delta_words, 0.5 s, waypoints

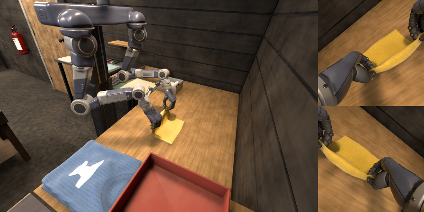R -6 578 672, -15 96 22, 91 22 -35, 1, tips 16 41 122, 20 58 125, 4 57 124, -12 54 122, -27 57 110. L 81 578 845, -26 96 -1, -82 -22 54, 3, tips 17 -41 122, 21 -59 125, 4 -59 125, -13 -55 121, -27 -56 109. Base. Camera 1469, 3 55 83, 100 -5 0

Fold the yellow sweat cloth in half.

R right 45 down 1 near 21 tipaway 5 tipleft 9 close 1t500510496i500493498m500498499l500500500 L right 45 down 1 near 19 tipaway 5 tipleft 10 close 3t500490496i500508497m500504498r500500500l500500500 B500500500
